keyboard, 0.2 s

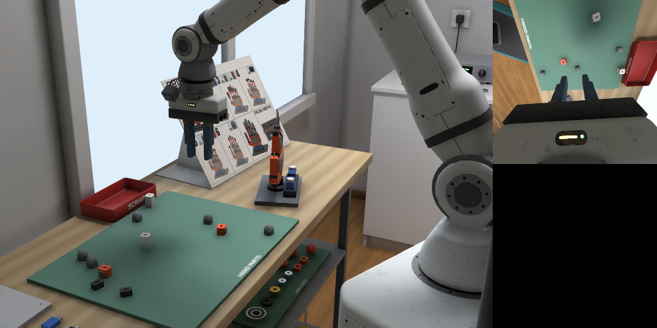R -97 410 1131, 1 100 0, -91 1 42, 28. Base. Camera 600, 0 36 93, 100 0 0

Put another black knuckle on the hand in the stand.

> a27 f16 s34 e3
